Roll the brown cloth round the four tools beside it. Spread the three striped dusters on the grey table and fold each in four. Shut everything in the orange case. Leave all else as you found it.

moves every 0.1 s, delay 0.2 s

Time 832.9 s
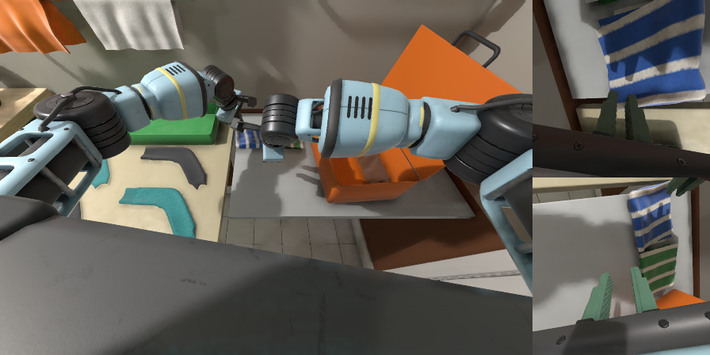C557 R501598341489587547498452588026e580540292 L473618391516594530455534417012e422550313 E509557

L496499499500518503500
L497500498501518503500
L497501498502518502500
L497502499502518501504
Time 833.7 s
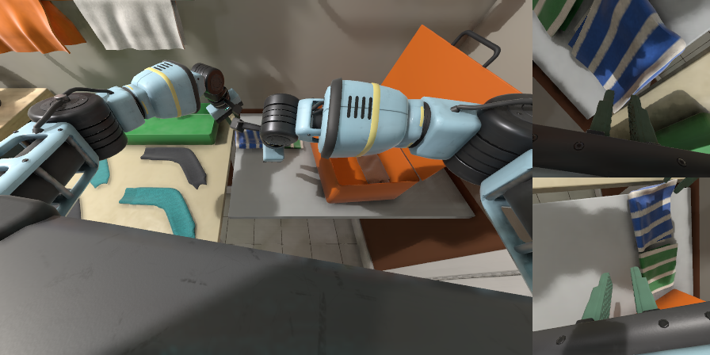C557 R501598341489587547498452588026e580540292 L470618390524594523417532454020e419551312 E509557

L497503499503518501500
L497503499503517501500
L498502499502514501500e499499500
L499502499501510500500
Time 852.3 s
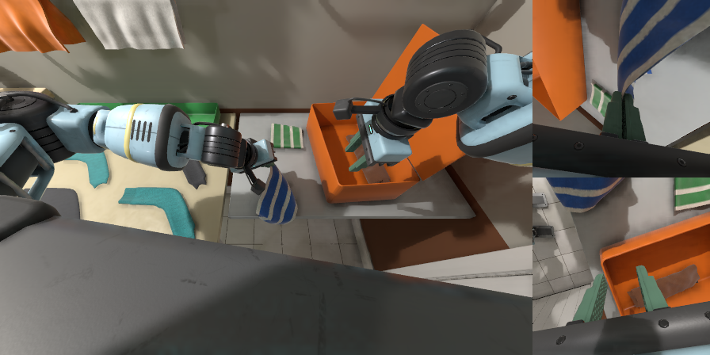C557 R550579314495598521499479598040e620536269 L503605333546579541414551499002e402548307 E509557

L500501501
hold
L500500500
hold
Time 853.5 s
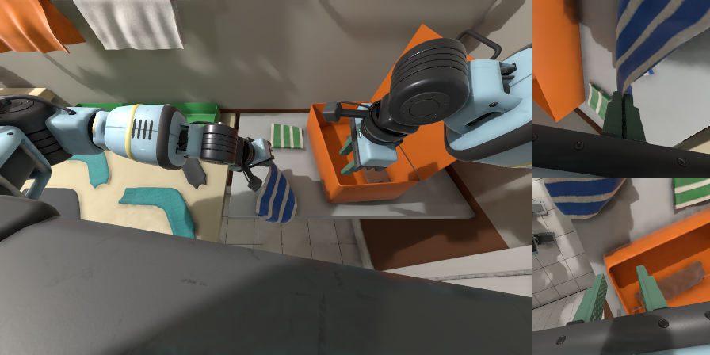C557 R544581312498597522514478597040e616536273 L502606334548579539415552498002e401548306 E509557

R478509492502517500500 L501500501498501500500
R477509492502517500500 L500500500498501500500
R477508492502517500500 L500500500498502500500
R477508492502517500500 L500500500498502499500
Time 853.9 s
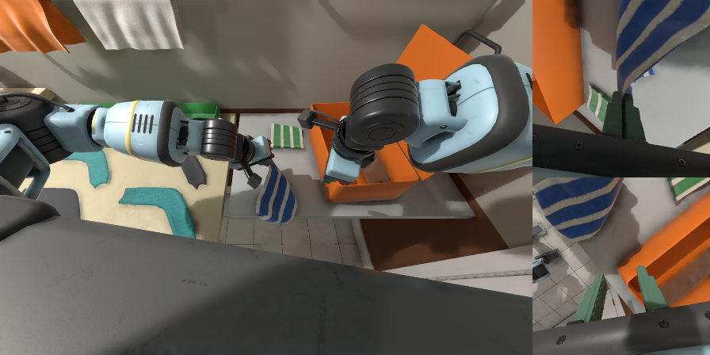C557 R534585309504597525538476589040e607538281 L503606334548580535415552498002e401547307 E509557

R477508491502517500500e472501515 L500500500498501499500
R477509491502517500500e472495514 L500500501498501500500
R478509493503517500500e472491513 L500499501498501500500
R480510495503517500500e472495511 L500500500498501500500
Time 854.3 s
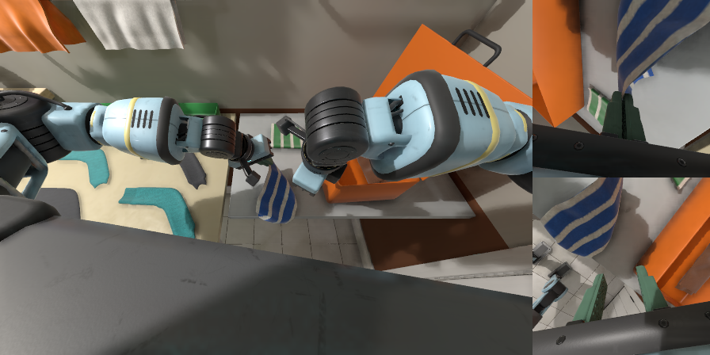C557 R525589305511596525559473576040e595538287 L503606334549581532415553498002e401546307 E509557

R480512497504517500500e472496510 L500499500498501500500
R481513499505516500500e471494509
R482514499506516500500e471499508 L500500500498501500500
R482514499506516500500e471504506
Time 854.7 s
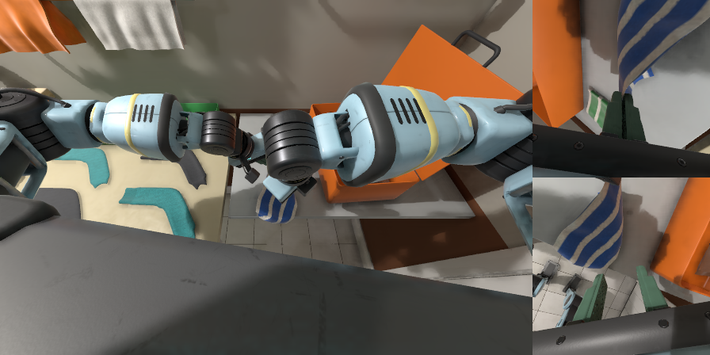C557 R516594304518595527576469557040e582535292 L503606334550582529415552498002e401545307 E509557

R482515499506516500500e470502505 L500499501499501499500
R482514499506516500500e469497504 L500500501498501499500
R482514499506516500500e468500503 L500501500498501500500
R482513499506516500500e468500502 L500499500499501500500
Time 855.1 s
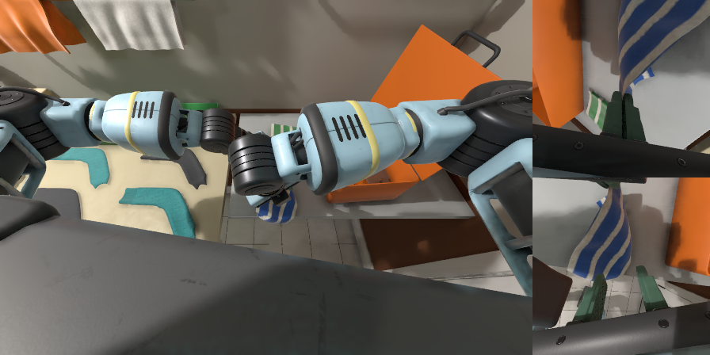C557 R509601303526592530587464534040e569536294 L502606334551582526415553498002e401545307 E509557

R482514498506516500500e468499501 L500500500498501500500
R482514499506516500500e468503499 L500499501498501500500
R483513499505516500500 L500499500498501500500
R484513498505515500500 L500500500
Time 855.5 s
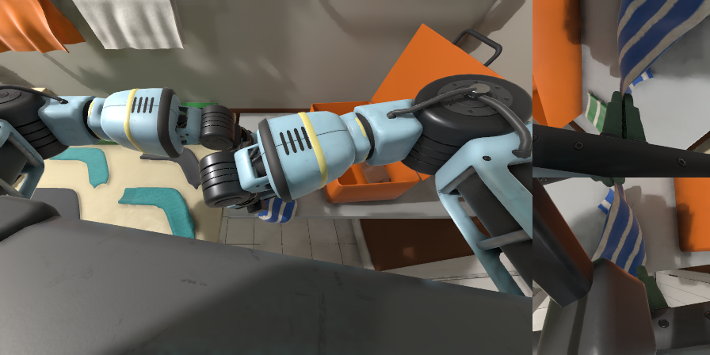C557 R501606303534589530592462508040e555536294 L503606335551583523415553498002e401544307 E509557

R487511498504511499500 L500501500499501500500
R491507499503507499500
R496503500502504500500
hold
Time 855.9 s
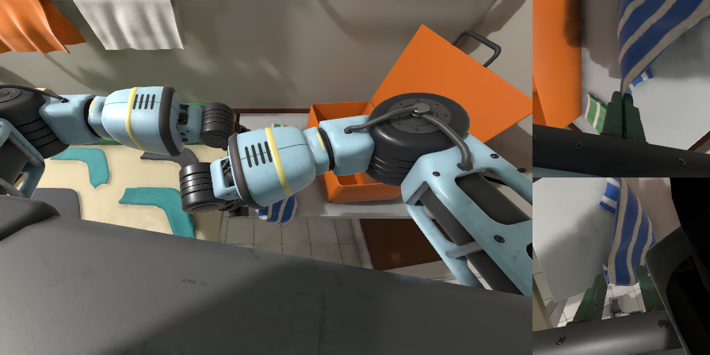C557 R496611303541587529591461490040e546541293 L503606335551583522415553498002e401544307 E509557

hold
hold
R500502501
R500505502500500500497
R500509503501501499500
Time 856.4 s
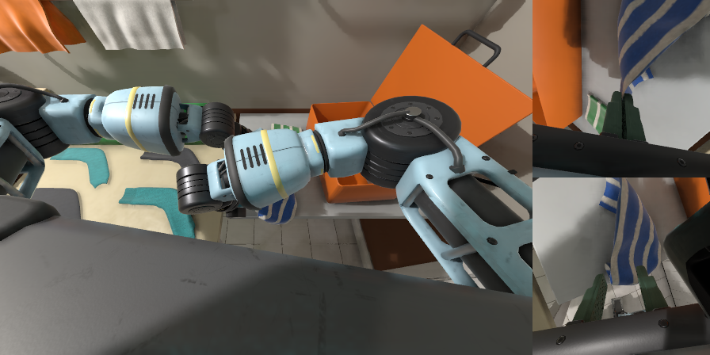C557 R495611303541587529591461488040e546542293 L503606335551583522415553498002e401544307 E509557

R500511504
R500511505502501499500
R501511505
R501510504501501499500
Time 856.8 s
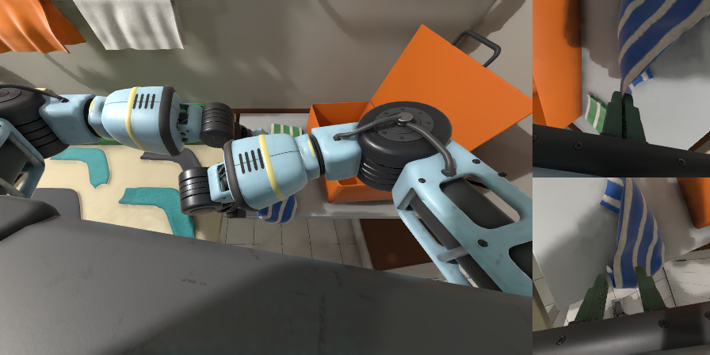C557 R495615304542586530591460487037e544544293 L503606335551583522415553498002e401544307 E509557

R502510504501501499496
R502509504
R502508504501500500500
R502507503
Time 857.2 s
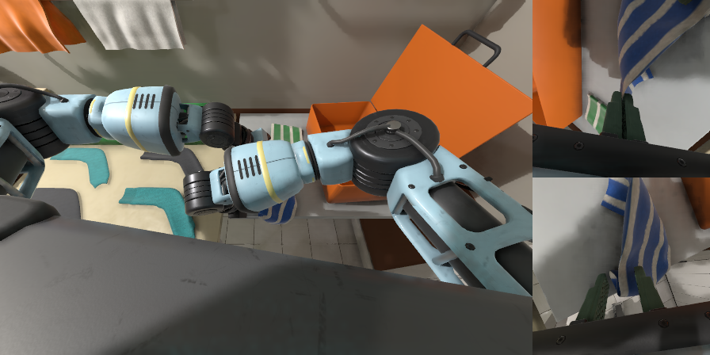C557 R496620306544584531590459485033e543547292 L503606335551583522415553498002e401544307 E509557

R501505502
hold
R500501500
hold
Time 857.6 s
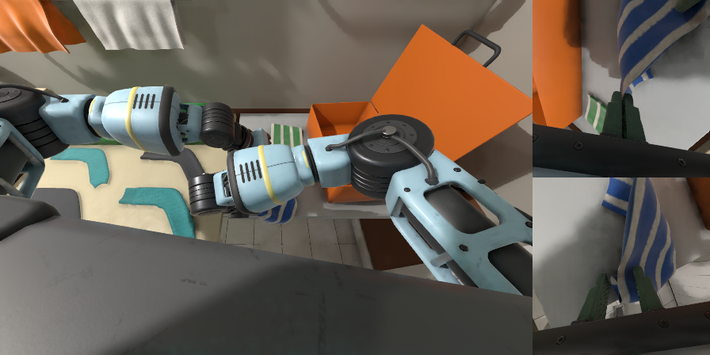C557 R497622307544584531590459484033e544548292 L503606335551583522415553498002e401544307 E509557

hold
R500500500501501500495
R501501501501501500488
R502503501
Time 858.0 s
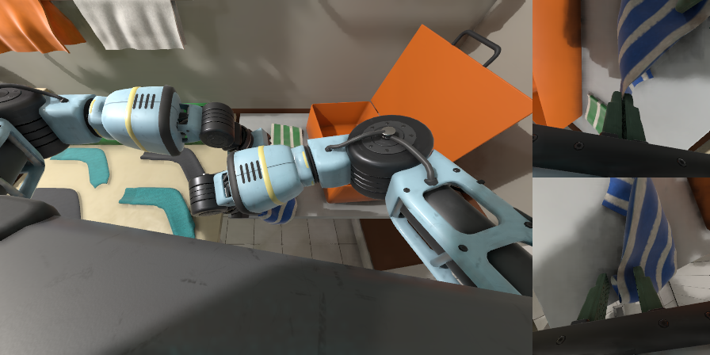C557 R497623307544584531590459484033e544548292 L503606335551583522415553498002e401544307 E509557

R502503502500500500492e500498500
R501502501
R501501501
L500500500
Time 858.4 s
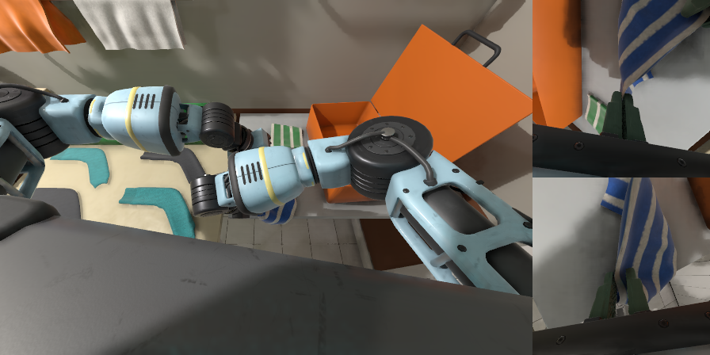C557 R497624308544584532590459483013e544548292 L503606335551583522415553498002e401544307 E509557

hold
R500500500500501500497
R500500500500501500505
hold
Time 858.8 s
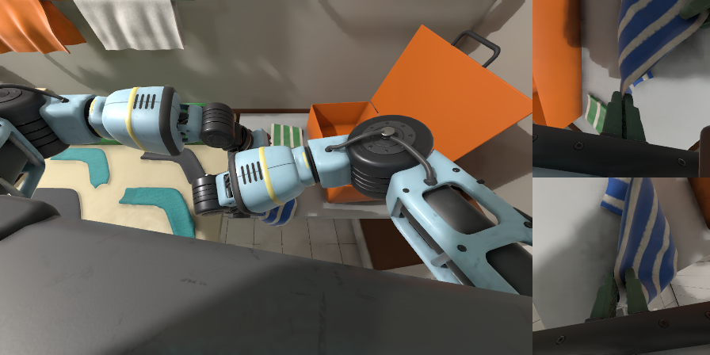C557 R498624308544584532590459483010e544548292 L503606335551583522415553498002e401544307 E509557

hold
R500500500500499500497
hold
R500501500500500500504
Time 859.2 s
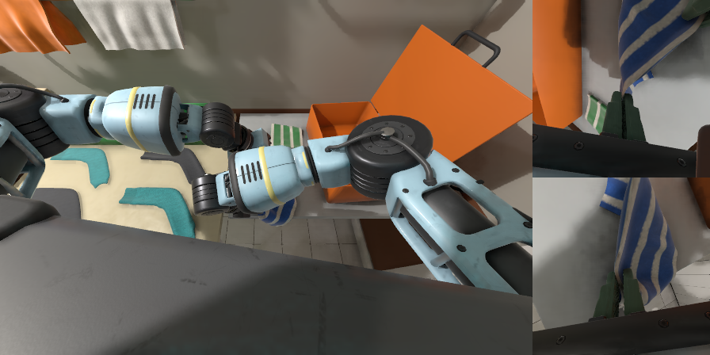C557 R498624308544584531590459483004e544548292 L503606335551583522415553498002e401544307 E509557

R500501500500500500495
hold
hold
hold
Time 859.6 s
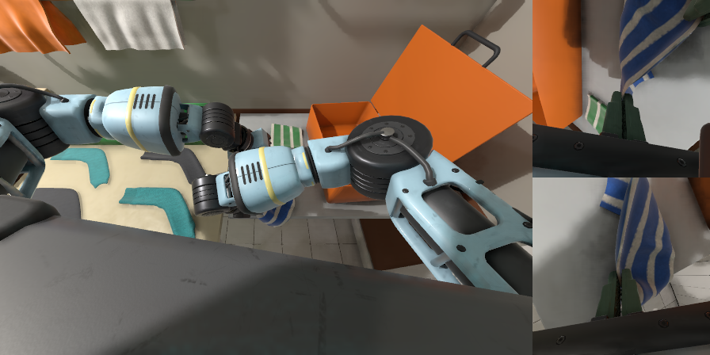C557 R498624308544584532590459483003e544548292 L503606335551583522415553498002e401544307 E509557

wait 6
R501497500499500501500 L501498501499501501500
R503493501498500502500 L502495502498501502500
R506488502497499502500 L503491504497501503500
R507484503496499503500 L503488506497502504500
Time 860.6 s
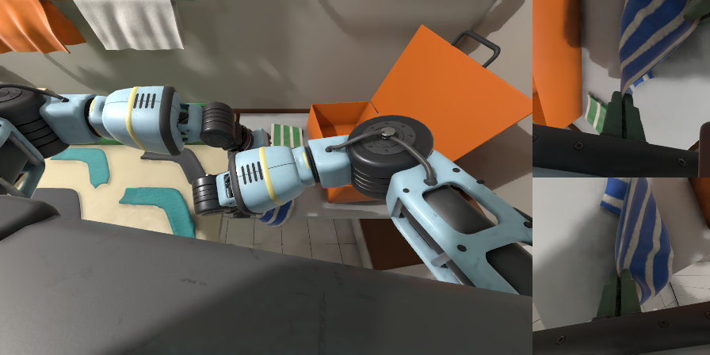C557 R498623308543585531590460484003e546547293 L503606335550584520414552499002e402543308 E509557

R508482504495499503500 L504487506497502505500
R509482504494499504500 L504487506496502505500
R510481504494498504500 L506488508496502505500e515487506
R511481505494498504500 L507490509496502506500
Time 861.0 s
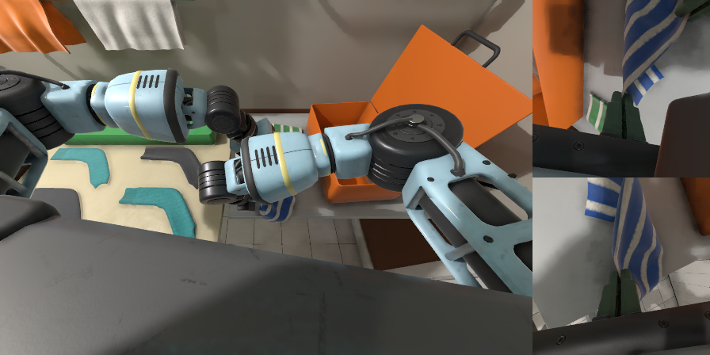C557 R501616310539588526592463488003e553543294 L504601337545588515411546498002e407539310 E509557

R512481506495499505500e523487501 L510491510496502507500
R514482507495499505500e525487500 L511492510496501507500
R514481508494499505500e523489500 L512492511496501507500
R514482508494499505500 L512492511496502507500
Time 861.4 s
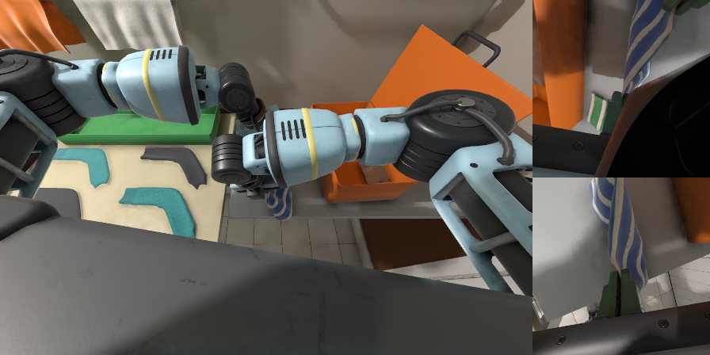C557 R506608312532593520595469492003e564538295 L508596342538592508407538498002e417534313 E509557

R514481508494499505500 L512492511496502507500
R515482507494499505500 L512492510497501507500
R516486507495499505500 L513495508497500507500
R517489506496499505500 L514497508498500507500
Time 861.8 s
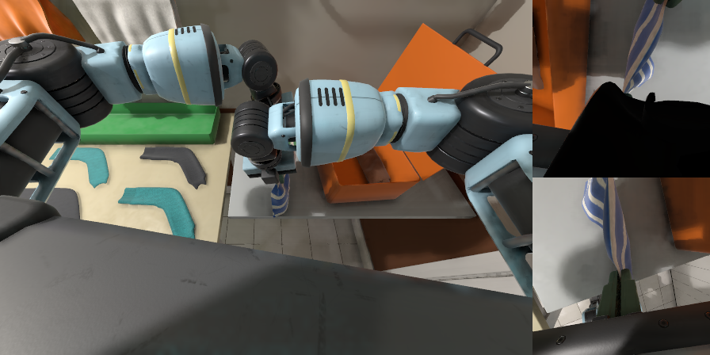C557 R512599315524596512597476497003e574534294 L513592346528596502404528498002e429532315 E509557

R518491506496499505500 L515498507499501506500
R518491507496499505500 L516499507499500506500
R517492507496499505500 L516499507499500506500
R516493506496499505500 L515499506499500506500
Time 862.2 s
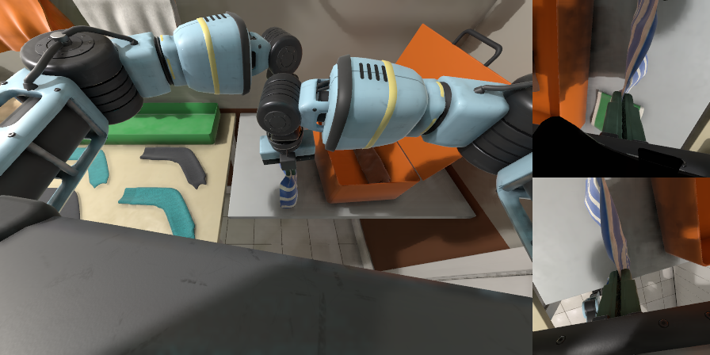C557 R519594318516598506599484499003e584533291 L519591349518598498402518498002e443531314 E509557

R513495504497499503500 L511499505499500505500
R509496503498500502500 L507500503500500503500
R504498502499500501500 L503500502
hold
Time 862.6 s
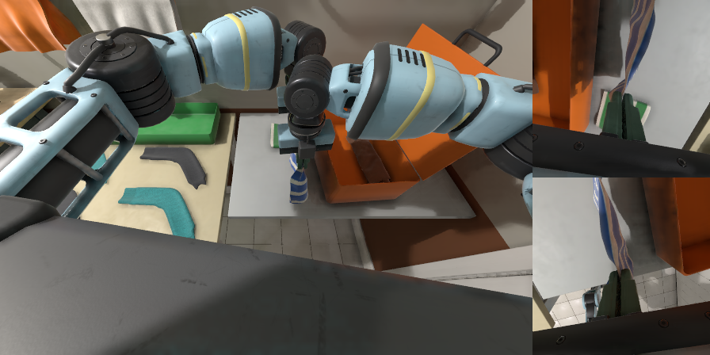C557 R525591320510599501599490501003e590533289 L525590352511599497401511498002e454531313 E509557

hold
hold
hold
hold
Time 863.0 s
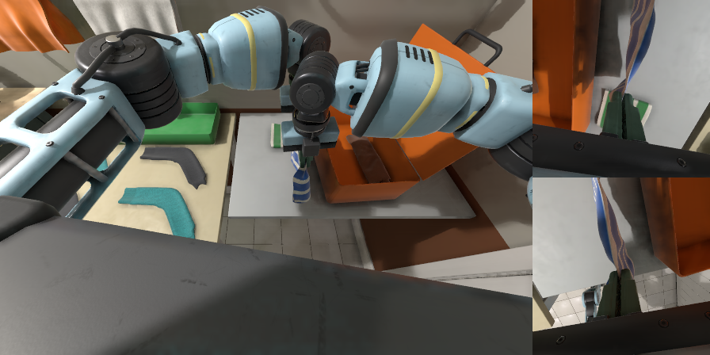C557 R526591320510600501600490501003e590534289 L525591352510599497401510498002e455531313 E509557

hold
hold
hold
hold
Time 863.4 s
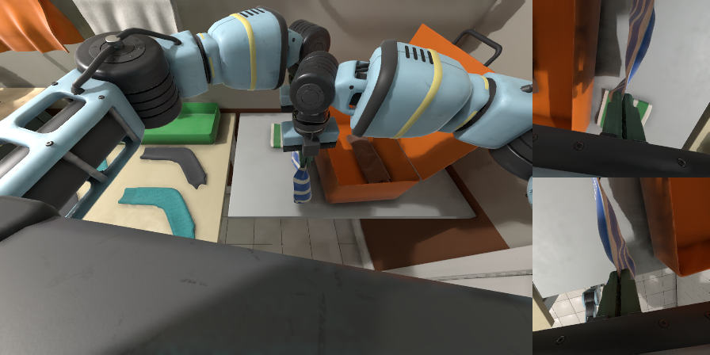C557 R526591320510600501599490501003e590533289 L525591352510599497401510498002e455531313 E509557

hold
hold
hold
hold
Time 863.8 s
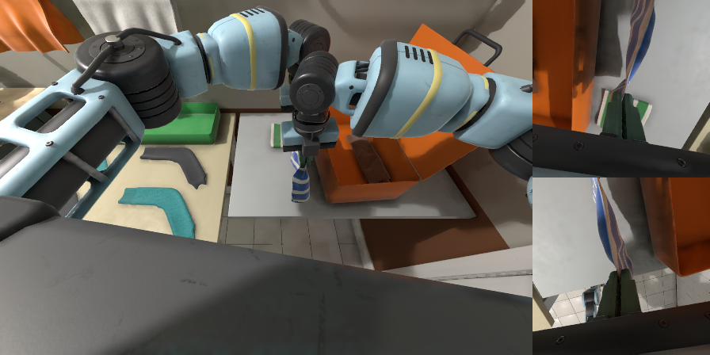C557 R526591320510600501599490501003e590533289 L525591352510599497401510498002e455531313 E509557

hold
hold
hold
hold
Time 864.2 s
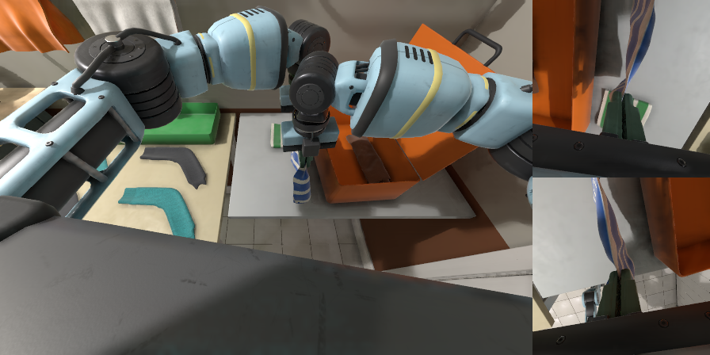C557 R526591320510600501599490501003e590533289 L525591352510599497401510498002e455531313 E509557

hold
hold
hold
hold
hold
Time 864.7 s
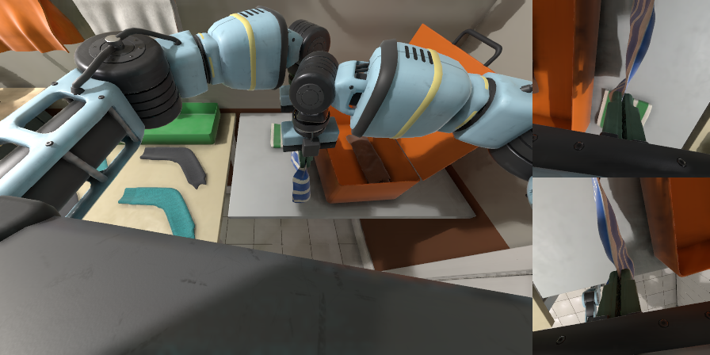C557 R526591320510600501599490501003e590533289 L525591352510599497401510498002e455531313 E509557

R500503500 L500503500499500501500
R500506500501500501500e502500499 L500507500
R500509500502500501500 L500510500499501501500
R500510500503499501500 L500511500499501501500
R500512500502499501500 L500512499499500501500
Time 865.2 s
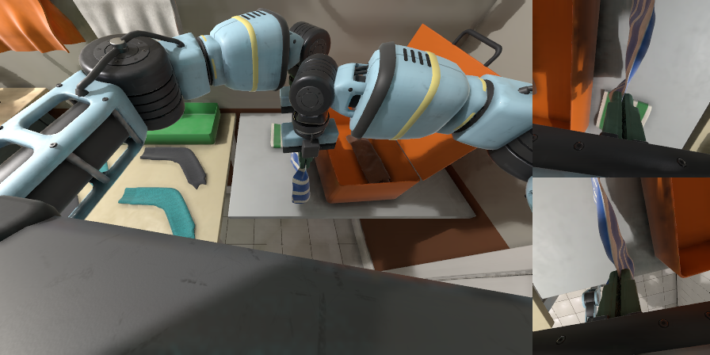C557 R526593320509600502600491501003e591534289 L525593353509599496400509498002e456533312 E509557

R501511501502500501510 L500511500499500501500
R500509500502500501504 L500508500499500501500
R500506500502500501500 L500505500e503500499
R500504499502500500500 Le502498500
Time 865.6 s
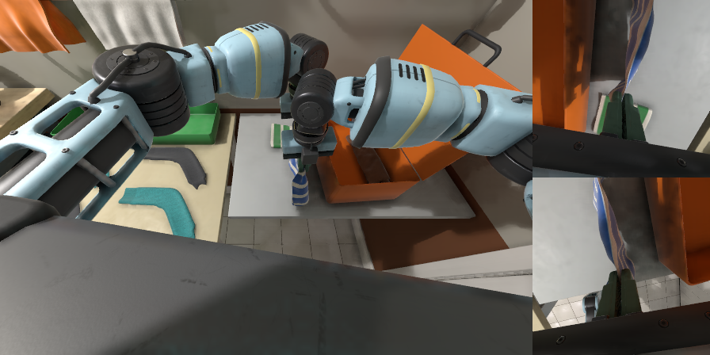C557 R526598320508600505600492502013e592537288 L525597352508600494400508499002e458536312 E509557

R500503499502500500510 L500500500
R500503499
hold
R500501500
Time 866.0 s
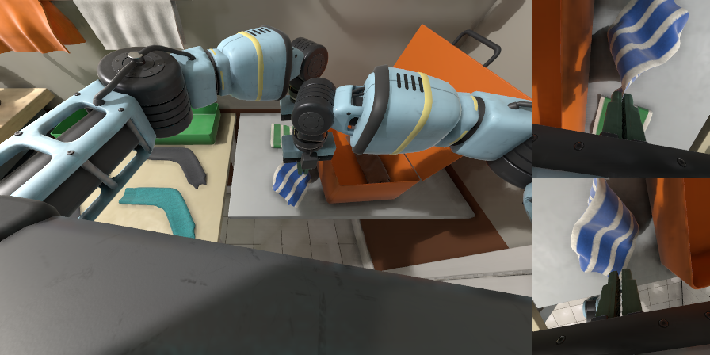C557 R526600320507599508600492502014e593537288 L525598352508600494400508498002e458535312 E509557

hold
hold
hold
hold
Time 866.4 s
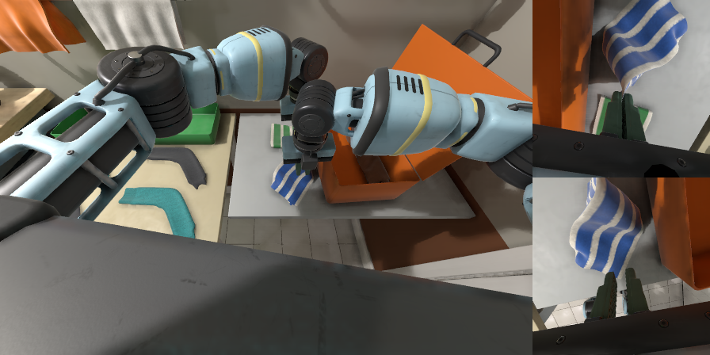C557 R526600320507599508600492502014e593538288 L525598352508600494400508498002e458535312 E509557

R497500498502500499500 L499498501501501499500
R493500496504501498505 L498496502504502499500
R489500495506502496500 L496492502507502498500
R487500493507503495504 L496490501508503497500
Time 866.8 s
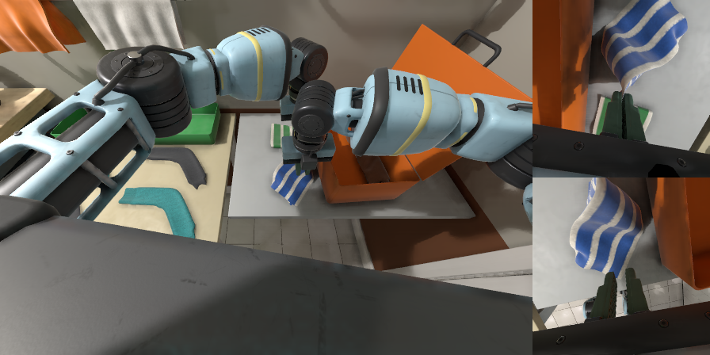C557 R525600319508599509600492501016e591537289 L525598353508600495400508499002e456534312 E509557

R486500492508503495500 L496489503509503496500
R486500493508503495503 L496490502509503496500
R485502495507503495500 L496490502509503496500
R484504497507503494503 L495491503508503496500e481489501
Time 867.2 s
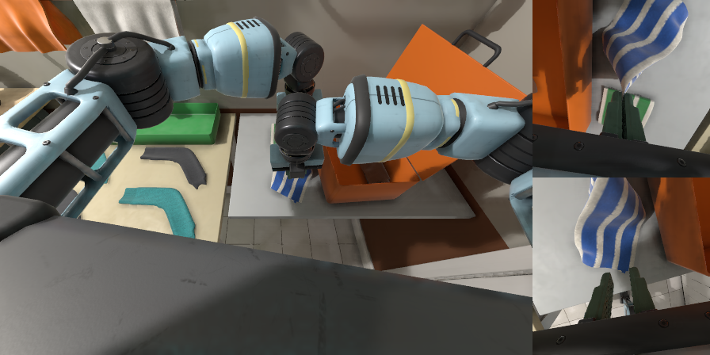C557 R520600316516597519599485496026e584536291 L523594354513599508401513505002e448531314 E509557

R483507499507503494500e470498506 L494492504508502496500
R482508501507503494503 L494492504508502496500
R481508502507503494500 L494493503507502496500
R481510502507503493503 L494494502507501495500
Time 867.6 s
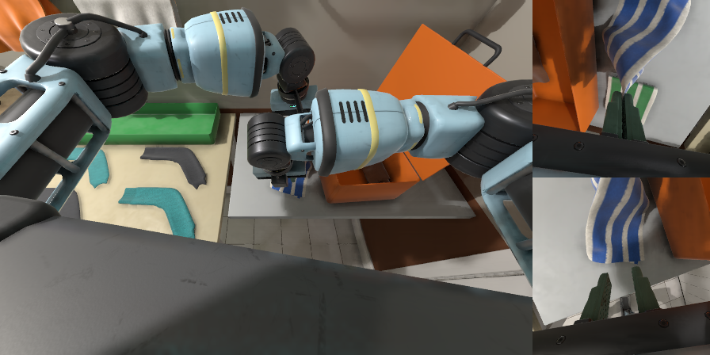C557 R513603316525593528597477489032e572536294 L521590355519596520402518510002e440527314 E509557

R482509502508503493500 L495492503508501495500
R482508501507502494500 L495492503507502496500
R486507501505502495500 L496494502506502497500
R490505501504501497500 L497496501504501498500
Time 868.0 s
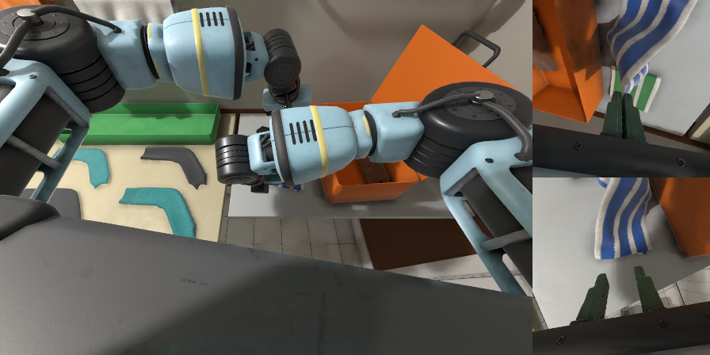C557 R505607317536586537593469482035e557539295 L519587356526592530404523515002e432525314 E509557

R495502500502501498500
R498500500501500499500 L499500500501500499500
L500500500
hold
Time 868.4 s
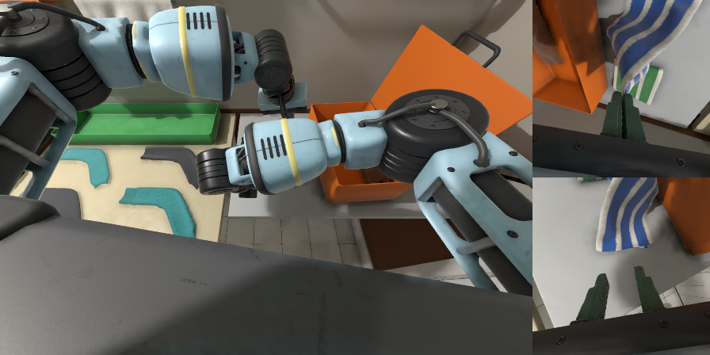C557 R501608317540582540591465479035e552540294 L518586357529590534405525517002e430525314 E509557

hold
hold
hold
hold
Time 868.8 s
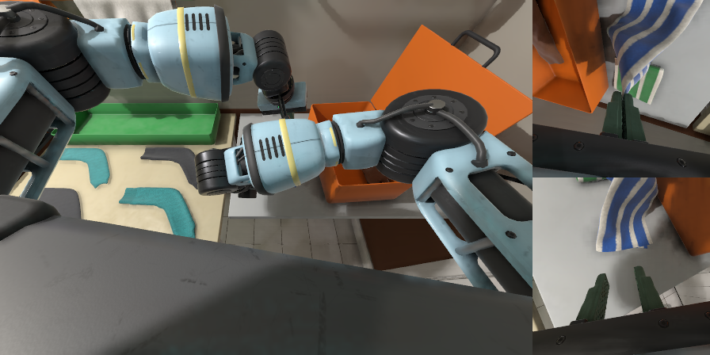C557 R501609317540582540592465479035e552540294 L518586357530589534405525517002e429525314 E509557

hold
R500502503 L499502502
R500503506 L498504505500501499500
R500505509 L496507509
R499507512499500499500 L495509512499501498500
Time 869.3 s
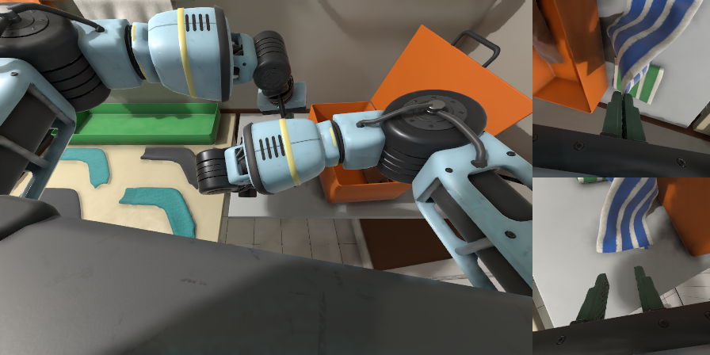C557 R501609319540582540592466479035e552540294 L517586358530589534405525518002e429526314 E509557

R498508513 L494509512499502497500
R498507513 L494509512500502497500
R499507513500501499500 L495509512500501497500
R499507513 L495509512500501497500
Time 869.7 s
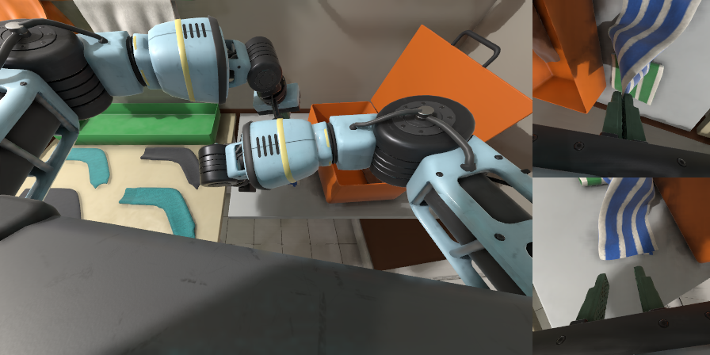C557 R501612324541582540591465479035e550542294 L515590362534588532406529520002e427530314 E509557

R499507513 L495509512500501497500
R499507513e492501500 L495509512500502497500
R499506511500500499500e493500499 L496507509
R499503508 L497505507500501499500
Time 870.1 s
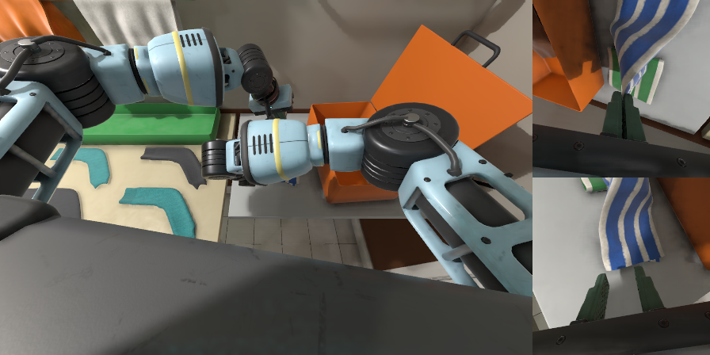C557 R500615330542582539591464478035e547544293 L513594368538587531408533521002e425534314 E509557

L499501504500500499500
hold
hold
hold
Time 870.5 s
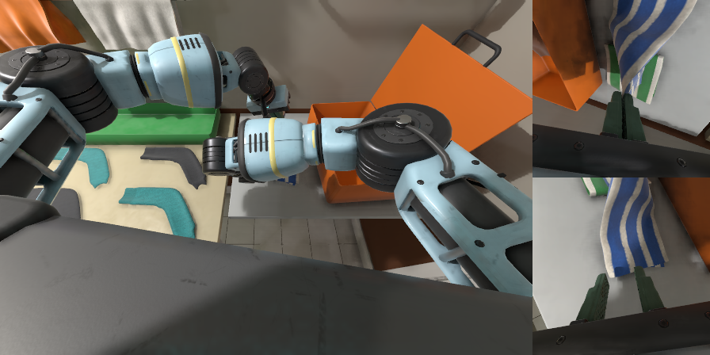C557 R500616332543581539590463478035e546544293 L512595369540587531409534522002e425535314 E509557

hold
hold
hold
R500502503499499503500 L500500500499501501500
R500504506497499506500 L500500500498501502500
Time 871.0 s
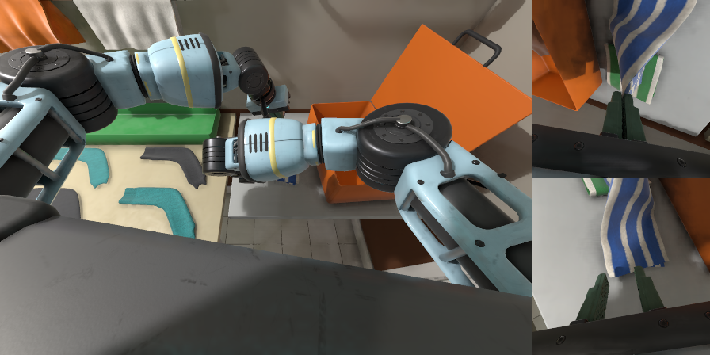C557 R500616332543581539590463478035e546544293 L512595369539587531408534522002e425535314 E509557

R501506509496499509500 L501499501497501502500
R502507512495498511500 L501499501496501503500
R501507513494498512500 L500499501496501503500
R501507513494498512500 L500499501496502503500
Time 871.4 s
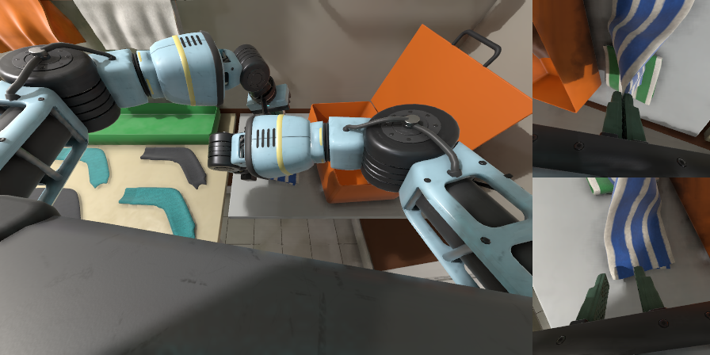C557 R500618334534587536594471481035e552545294 L512595370538589527408532522002e428535315 E509557

R501508509495499510500
R501509506497499507500 L500500501499501501500
R500509504498499505500 L499500500499500501500
R501509503498499504500
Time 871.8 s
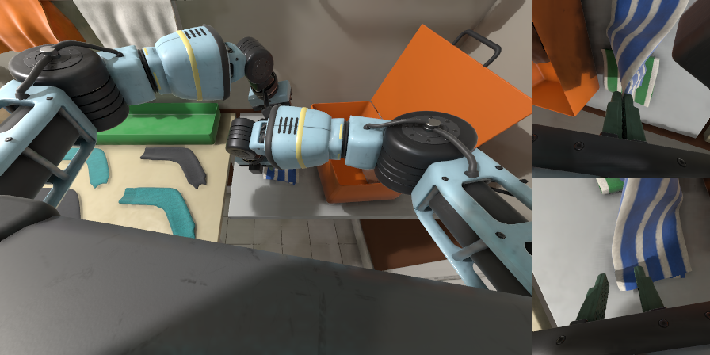C557 R500621339519594529598485485035e558549294 L512595370535591523407530522002e430535315 E509557

R501509503498499503500
R501509503498500503500
R500507502498500502500
R500505501
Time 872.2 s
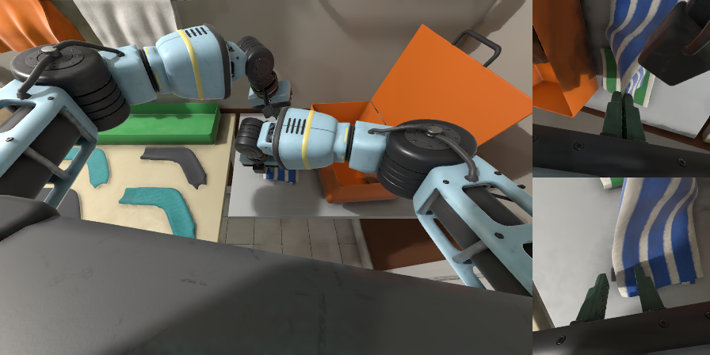C557 R500625341513595527599490487035e559551293 L512595370534591522407529522002e430535315 E509557

R500502501500499501500
R500501500
hold
hold
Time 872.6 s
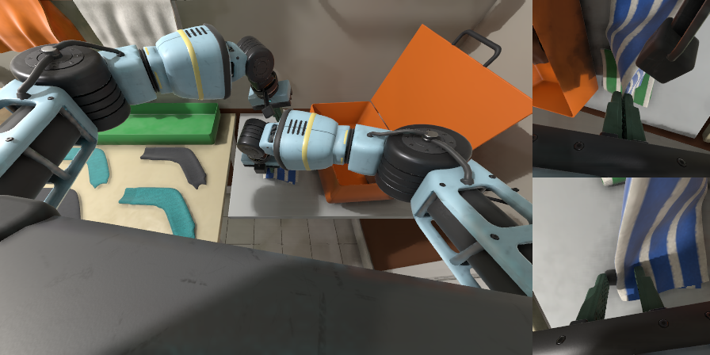C557 R501626341511596526599492488035e560552293 L512595370534591522407530522002e430535315 E509557

hold
hold
hold
R501501501
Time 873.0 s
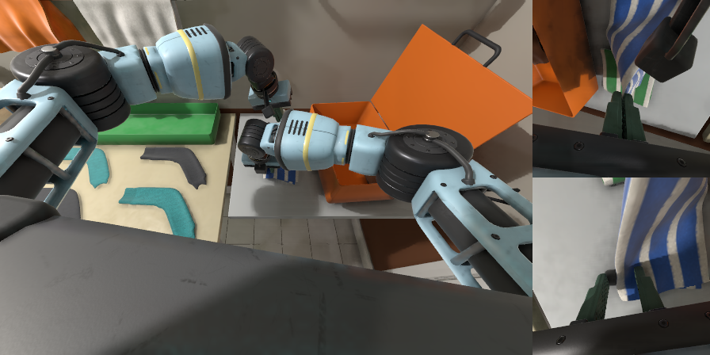C557 R500626341511596526599492488035e560553293 L512595370534591522407530522002e430535315 E509557

R501502501
R500502500500501500493
hold
hold
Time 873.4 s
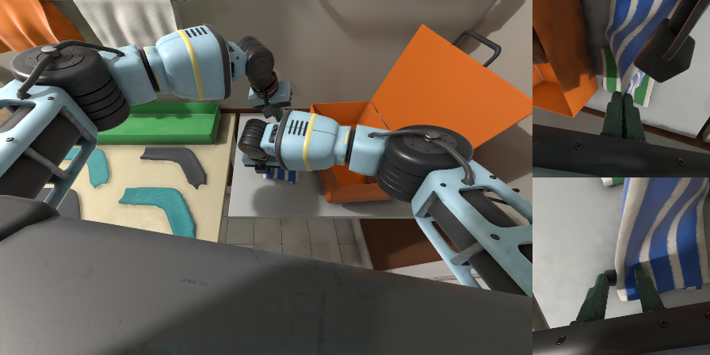C557 R501627341511596526599492487035e560553293 L512595370534591522407530522002e430535315 E509557

hold
R500501500500499500494
hold
R501502501500500500493
